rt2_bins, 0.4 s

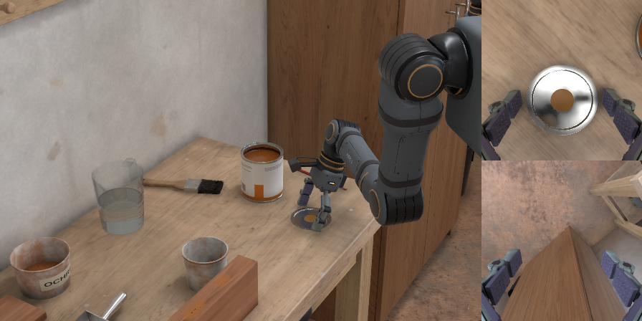R 641 -217 260, 0 0 -100, 0 100 0, 106. L 445 283 6, 0 35 -94, 100 0 0, 106. Camera -1115 767 1062, 86 -18 -48, -21 -98 -2

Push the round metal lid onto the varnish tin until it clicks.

0 128 128 128 128 128 128 0 128 128 127 128 128 128 0
